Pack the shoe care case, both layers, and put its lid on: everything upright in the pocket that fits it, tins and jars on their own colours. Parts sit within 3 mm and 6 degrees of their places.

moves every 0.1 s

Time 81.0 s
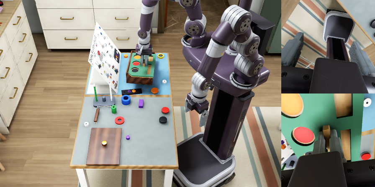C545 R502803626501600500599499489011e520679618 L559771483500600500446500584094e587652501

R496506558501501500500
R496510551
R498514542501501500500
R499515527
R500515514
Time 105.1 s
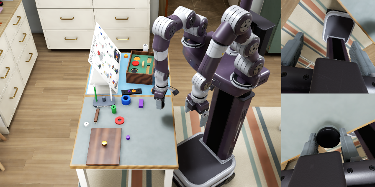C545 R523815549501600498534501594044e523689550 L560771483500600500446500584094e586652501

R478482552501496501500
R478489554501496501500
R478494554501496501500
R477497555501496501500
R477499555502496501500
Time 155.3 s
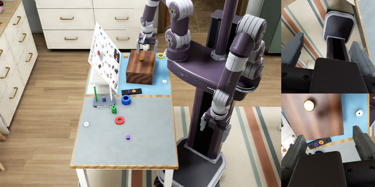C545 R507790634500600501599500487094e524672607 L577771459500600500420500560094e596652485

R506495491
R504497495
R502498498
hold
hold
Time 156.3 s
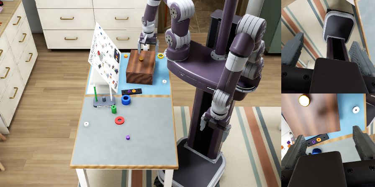C545 R508789632500600500599500487094e525670605 L577771459500600500420500560094e596652485

hold
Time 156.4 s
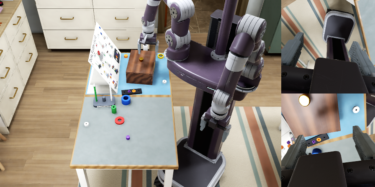C545 R508789632500600500599500487094e525670605 L577771459500600500420500560094e596652485

hold
hold
hold
hold
hold
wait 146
done
